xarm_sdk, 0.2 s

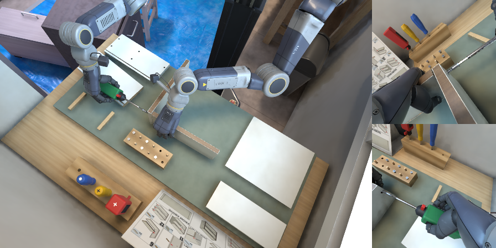R 481 -316 114, -35 37 -86, 90 -12 -41, 36, tips 14 21 124, 21 72 126, 4 72 125, -13 72 122, -28 71 109. L 521 -92 64, -4 1 -100, -98 18 4, 9, tips 16 -28 124, 21 -52 125, 7 -52 126, -12 -52 122, -27 -51 109. Base. Camera 762 39 840, -35 -7 -93, -38 92 7
right.set_servo_cartesian([481.4, -316.1, 114.3, -154.4, -16.9, 74.6])
right.set_gripper_position(322)
right.move_thumb(14.0, 20.7, 124.5)
right.move_index(20.9, 71.8, 125.7)
right.move_middle(3.7, 72.2, 125.3)
right.move_ring(-12.7, 72.0, 121.8)
right.move_little(-27.7, 71.2, 109.1)
left.set_servo_cartesian([521.5, -92.4, 64.1, 177.9, 0.3, -100.1])
left.set_gripper_position(82)
left.move_thumb(16.4, -27.7, 123.8)
left.move_index(20.7, -51.8, 125.2)
left.move_middle(6.7, -51.9, 125.6)
left.move_ring(-11.9, -51.8, 121.8)
left.move_little(-27.5, -51.1, 109.0)
base.move(0.0, 0.0, 0.0)

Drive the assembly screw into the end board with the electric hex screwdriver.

right.set_servo_cartesian([481.8, -312.2, 114.5, -153.8, -17.1, 74.8])
right.set_gripper_position(188)
right.move_thumb(18.0, 49.7, 115.5)
right.move_index(20.1, 55.2, 121.3)
right.move_middle(4.6, 65.6, 123.8)
right.move_ring(-11.7, 68.8, 121.6)
right.move_little(-27.7, 69.2, 109.1)
left.set_servo_cartesian([518.6, -92.0, 53.8, 177.2, 0.0, -99.7])
left.set_gripper_position(0)
left.move_thumb(21.6, -73.8, 99.7)
left.move_index(18.8, -27.5, 111.7)
left.move_middle(4.7, -37.0, 117.3)
left.move_ring(-11.2, -45.7, 118.8)
left.move_little(-26.7, -49.3, 108.1)
base.move(0.0, -0.1, 0.0)
